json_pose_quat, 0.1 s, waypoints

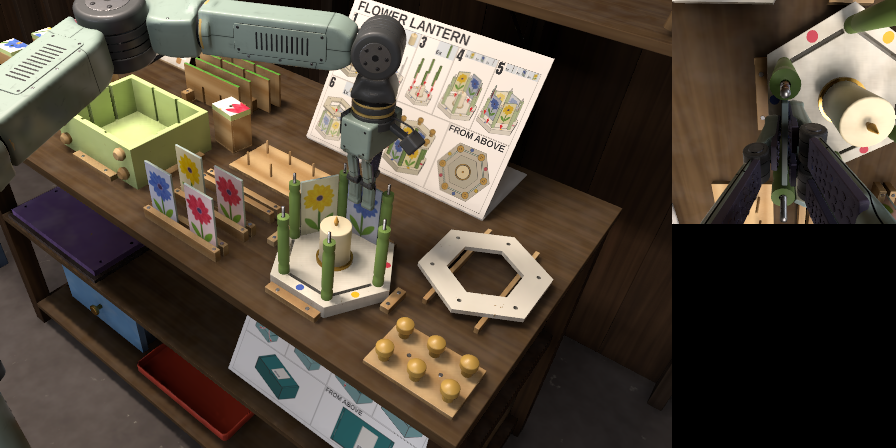R 635 -399 112, 0 0 -100, -92 39 0, 5. Camera -140 -526 701, 75 17 -64, 25 -97 4
{"arm": {"position": [0.635, -0.399, 0.112], "rotation": [0.001, 0.551, -0.835, -0.002], "gripper": 0.005}}

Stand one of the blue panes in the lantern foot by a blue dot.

{"arm": {"position": [0.635, -0.399, 0.111], "rotation": [-0.001, 0.551, -0.835, 0.002], "gripper": 0.009}}
